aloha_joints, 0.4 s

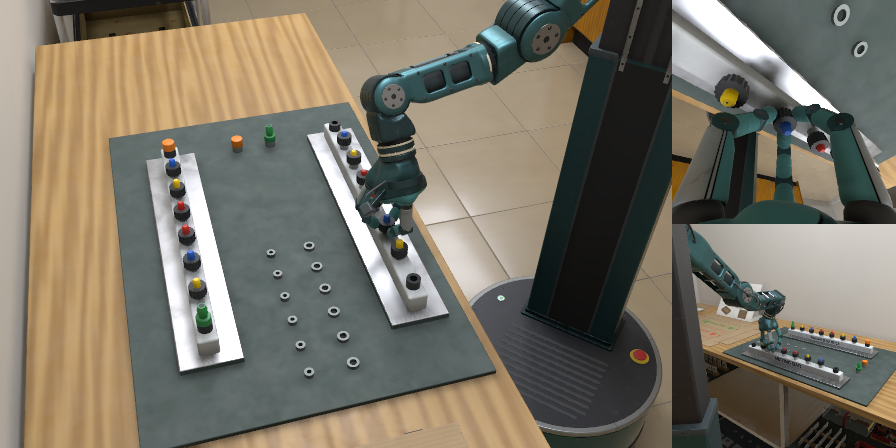R joints 33 42 42 29 -86 85, 518 -258 939, -10 -16 -98, -50 -84 19, 23, tips 0 -19 152, 17 10 152, -18 10 152. Torso joints 840. Base. Camera 1406 199 1804, -64 -40 -66, -54 84 0
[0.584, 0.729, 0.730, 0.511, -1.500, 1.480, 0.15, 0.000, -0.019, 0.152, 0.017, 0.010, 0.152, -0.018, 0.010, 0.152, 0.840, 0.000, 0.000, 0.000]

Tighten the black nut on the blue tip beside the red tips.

[0.568, 0.605, 0.968, 0.327, -1.162, 2.436, 0.05, 0.000, -0.005, 0.146, 0.000, 0.000, 0.143, 0.000, 0.000, 0.142, 0.840, 0.000, 0.000, 0.000]
